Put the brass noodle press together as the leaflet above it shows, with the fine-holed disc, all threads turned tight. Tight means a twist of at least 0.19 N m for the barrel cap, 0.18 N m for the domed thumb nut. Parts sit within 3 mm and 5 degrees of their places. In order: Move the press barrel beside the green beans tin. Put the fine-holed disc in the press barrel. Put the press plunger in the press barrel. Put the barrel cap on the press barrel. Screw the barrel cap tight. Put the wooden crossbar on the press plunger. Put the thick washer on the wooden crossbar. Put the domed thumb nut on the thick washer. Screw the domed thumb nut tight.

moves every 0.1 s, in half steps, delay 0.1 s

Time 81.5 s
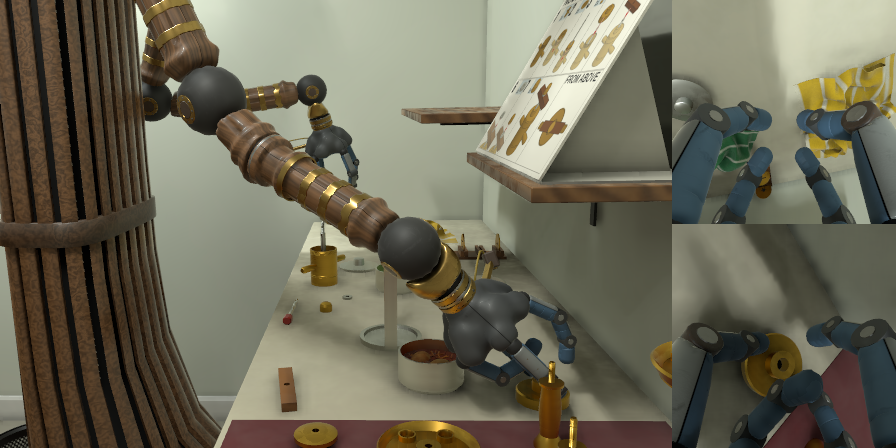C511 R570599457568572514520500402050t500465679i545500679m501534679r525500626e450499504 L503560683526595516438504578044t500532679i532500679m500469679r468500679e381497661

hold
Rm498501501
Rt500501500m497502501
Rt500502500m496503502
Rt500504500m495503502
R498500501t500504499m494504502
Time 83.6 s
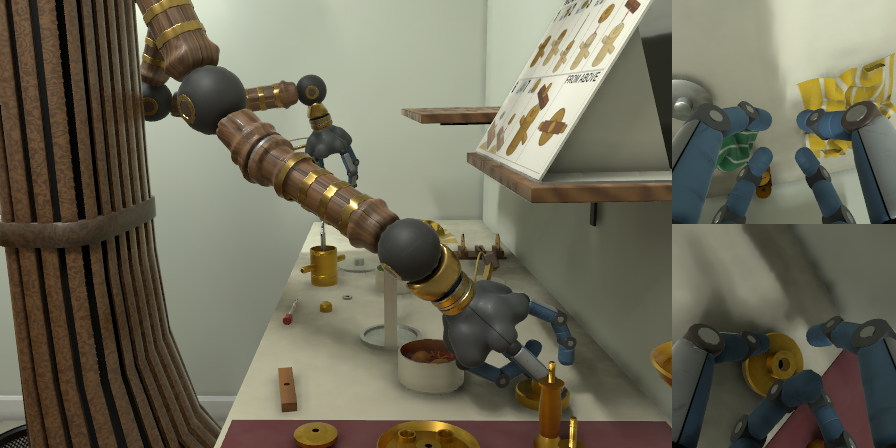C511 R570599457568572514520500402047t500467680i545500679m500534679r525500626e450499504 L503560683526595516438504578044t500532679i532500679m500469679r468500679e381497661

Rt500509500
Rt500512498
Rt500515496
Rt500518492
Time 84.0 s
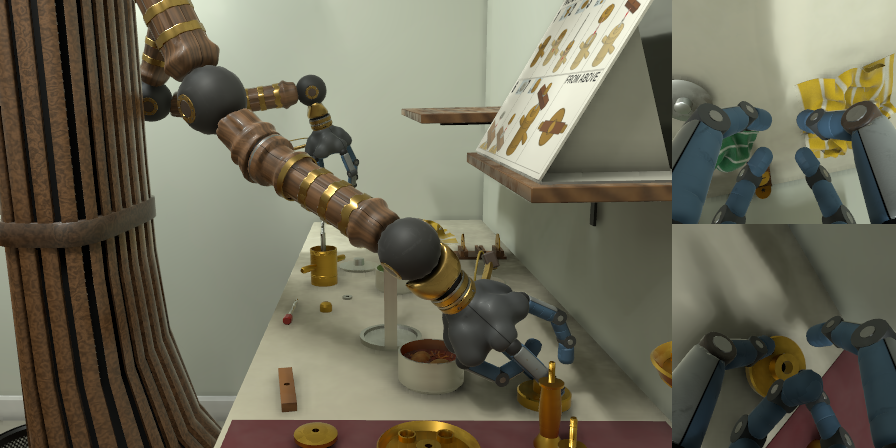C511 R570598458568572514520501402036t500475682i545500679m500531680r525500626e450499504 L503560683526595516438504578044t500532679i532500679m500469679r468500679e381497661

Rt500516491
Rt500502496
Rt500493499
Rt500493499
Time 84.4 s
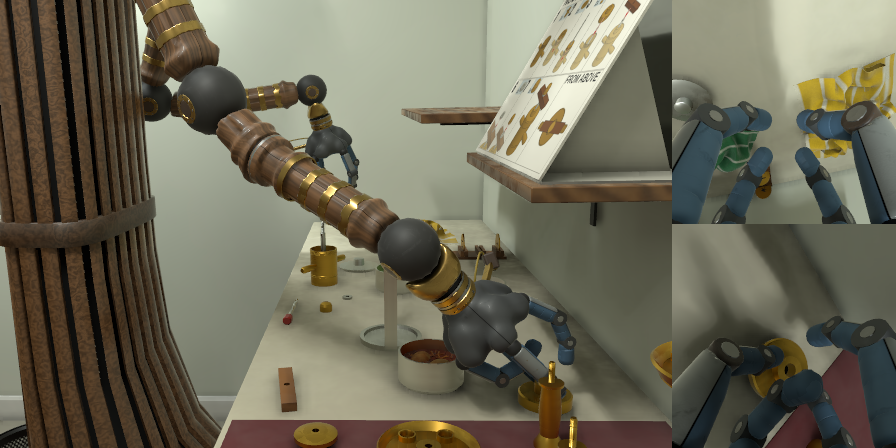C511 R570599457568572514520500402027t500485676i545500679m502532681r525500626e450499504 L503560683526595516438504578044t500532679i532500679m500469679r468500679e381497661

Rt500489501
Rt500495503
Rt500499503
Rt500503502
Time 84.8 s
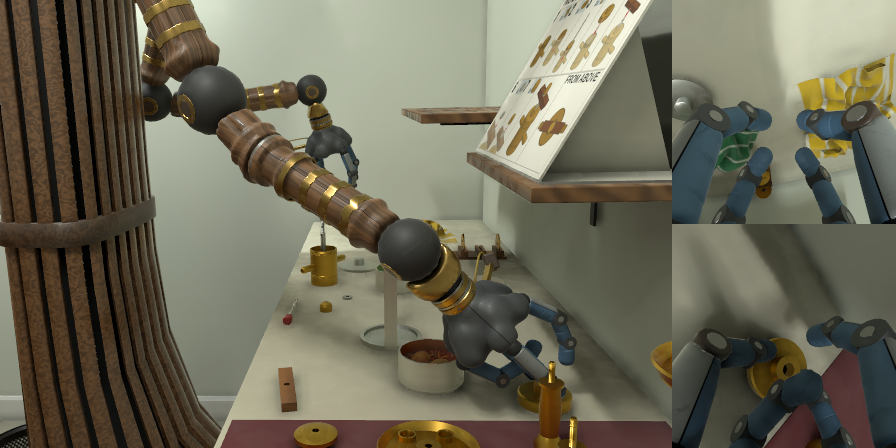C511 R570599457568572514520500402036t500475678i545500679m502531680r525500626e450499504 L503560683526595516438504578044t500532679i532500679m500469679r468500679e381497661

hold
hold
Rt500501500
Rt500502499
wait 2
Rt500499500
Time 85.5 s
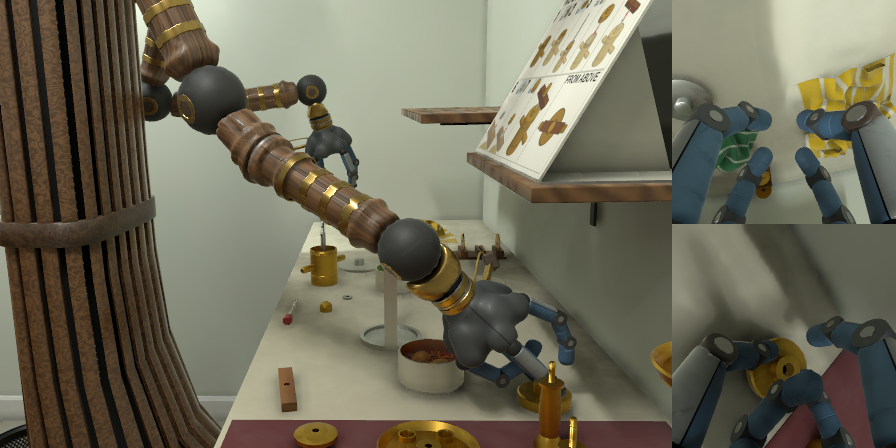C511 R570599457568572514520500402033t500478678i545500679m502530680r525500626e450499504 L503560683526595516438504578044t500532679i532500679m500469679r468500679e381497661

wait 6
Rt500491500m500504500
Rm500506500
Rt500490500
Rt500494500m499506500
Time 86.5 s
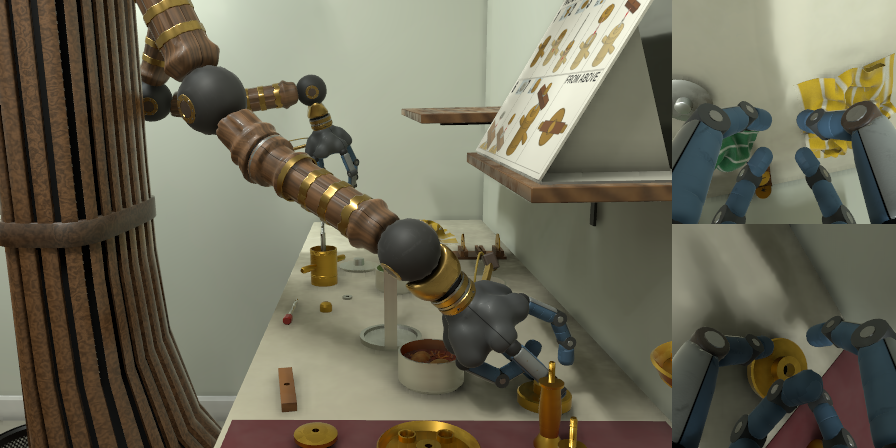C511 R570599457568572514520500402045t500469678i545500679m502534680r525500626e450499504 L503560683526595516438504578044t500532679i532500679m500469679r468500679e381497661

Rm498504501
Rm498502501
Rm498497501
Rm498494501
hold
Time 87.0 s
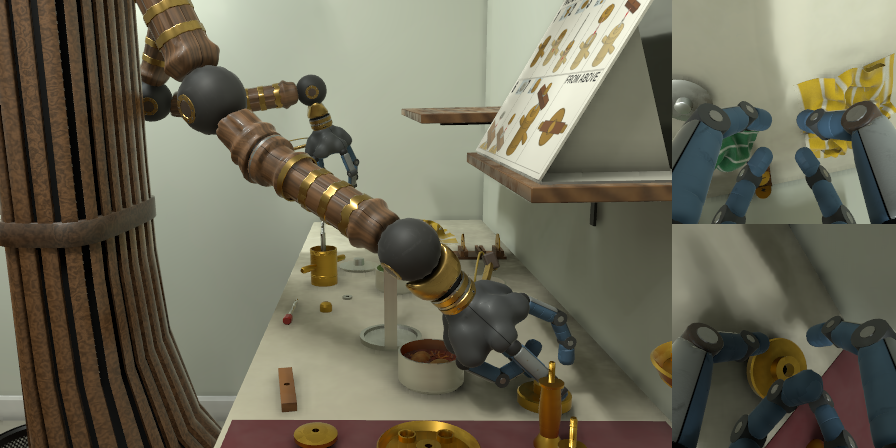C511 R570599457568572514520500402050t500466678i545500679m501535681r525500626e450499504 L503560683526595516438504578044t500532679i532500679m500469679r468500679e381497661

Rm498493500
Rm498494499
Rm498496497
Rm498501499
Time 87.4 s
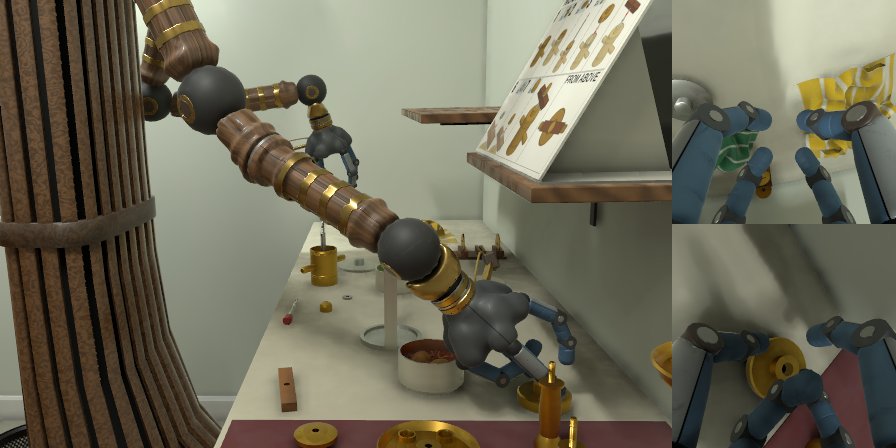C511 R570599457568572514520500402045t500466678i545500679m502530681r525500626e450499504 L503560683526595516438504578044t500532679i532500679m500469679r468500679e381497661

R498498501m498506499
R498494499
R497494495m499507500
R497496490m500502500
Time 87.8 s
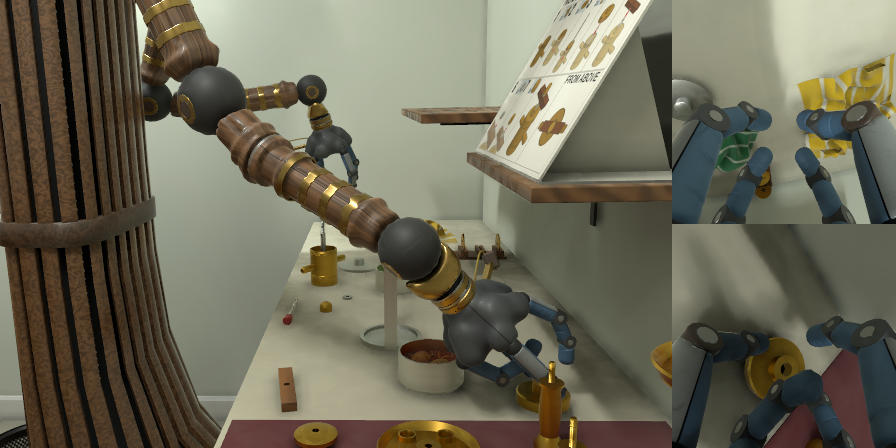C511 R570598457568572514520500402050t500466678i545500679m500535680r525500626e450499504 L503560683526595516438504578044t500532679i532500679m500469679r468500679e381497661

R497498490m501500500
R498500494m500498499
Rm500499499
R498498499
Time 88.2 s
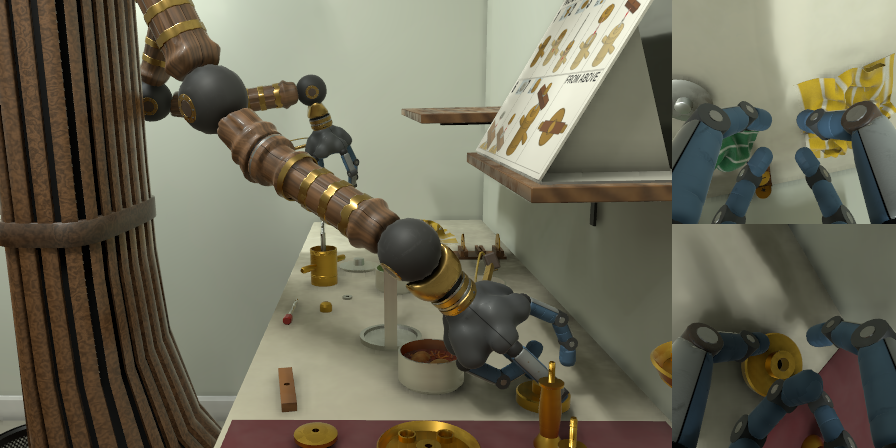C511 R570598455568572514520500402050t500466678i545500679m500535679r525500626e451498503 L503560683526595516438504578044t500532679i532500679m500469679r468500679e381497661

hold
hold
R496500501
R494502502
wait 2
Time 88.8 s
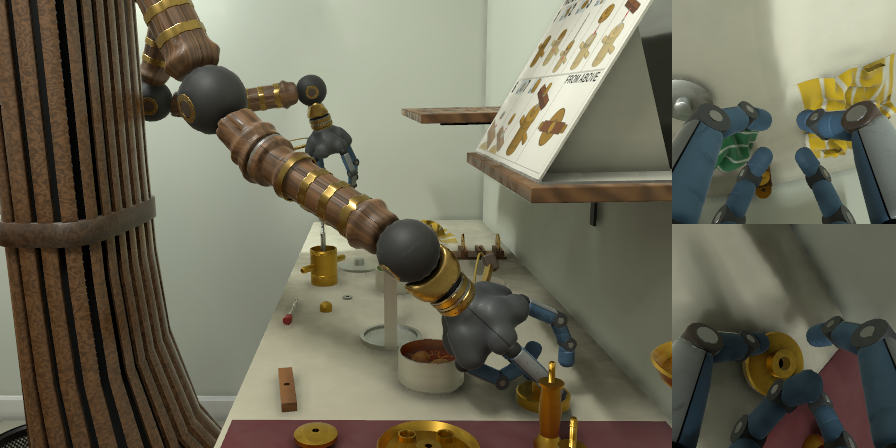C511 R569599455568572514520500402050t500466678i545500679m500535679r525500626e450498503 L503560683526595516438504578044t500532679i532500679m500469679r468500679e381497661

hold
Rt500507502m499494501
hold
Rt500509501
Rt500510499m499493499
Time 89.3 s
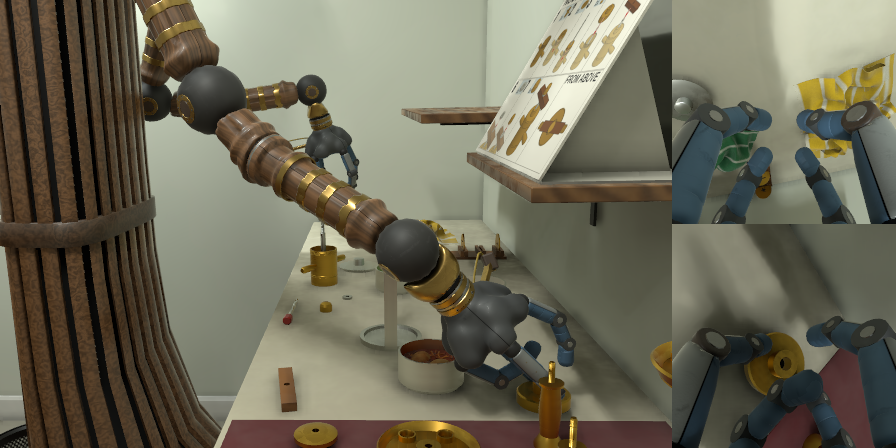C511 R569598456568572514520501402040t500471681i545500679m500530680r525500626e450499503 L503560683526595516438504578044t500532679i532500679m500469679r468500679e381497661

Rt500512498m499491498
Rt500514496m499489496
Rt500512494m499488494
Rt500509493m499488494
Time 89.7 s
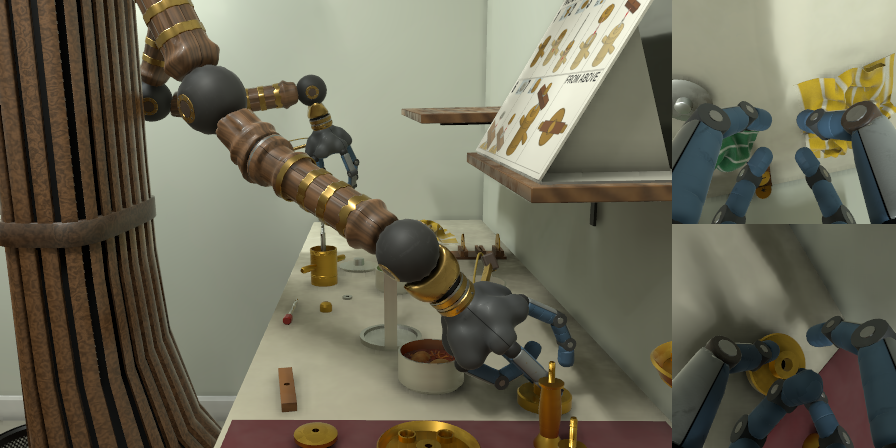C511 R569599455568572514520501402027t500480680i545500679m500526679r525500626e450498503 L503560683526595516438504578044t500532679i532500679m500469679r468500679e381497661

R498500501t500504495
Rt500501496
hold
hold
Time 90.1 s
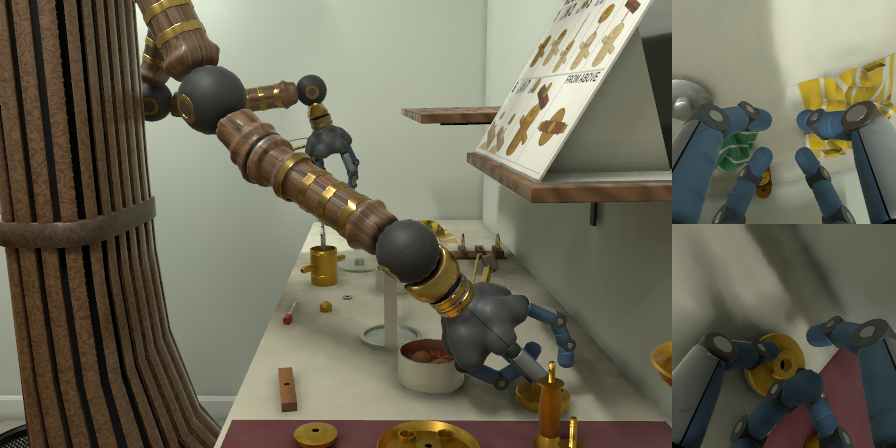C511 R569599455568572514520500402027t500477678i545500679m500524678r525500626e450499503 L503560683526595516438504578044t500532679i532500679m500469679r468500679e381497661

R498494501
R497488503
R495476514t500501502
R493464527500498500500t500503503
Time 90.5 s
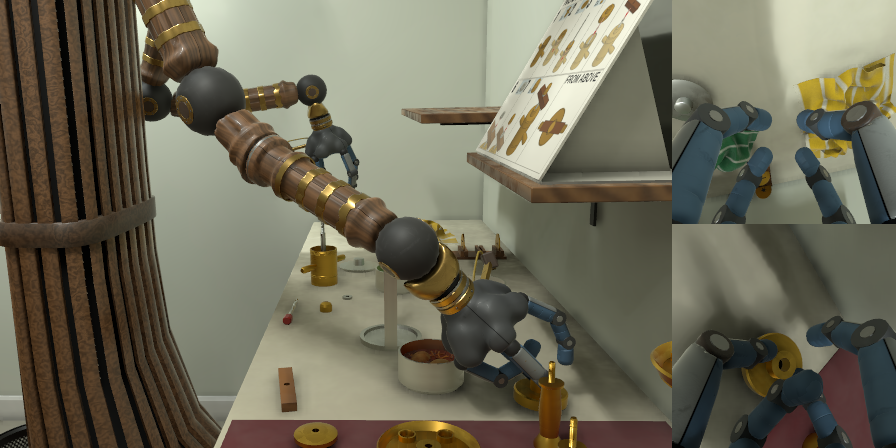C511 R569597457568572514520501402027t500476678i545500679m499523678r525500626e448500505 L503560683526595516438504578044t500532679i532500679m500469679r468500679e380497661

R489452544498496501500t500507501
R483444560498494501500t500510499m500492496
R479440576498492501500t500512495
R475440587499492502500t500511494
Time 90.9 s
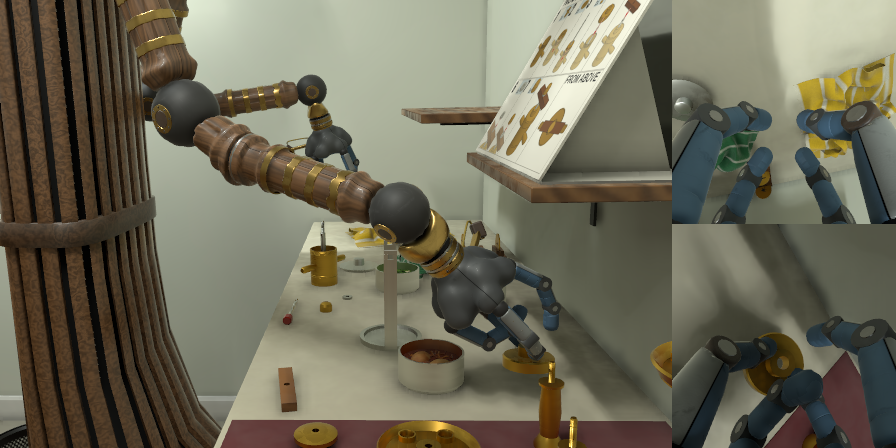C511 R566585469566573515524499403026t500477682i545500679m497522677r525500626e433505510 L503560683526595516438504578044t500532679i532500679m500469679r468500679e380497661

R472442592499492502500
R471446594499490502500
R471450594499490504500
R470454597499492504500
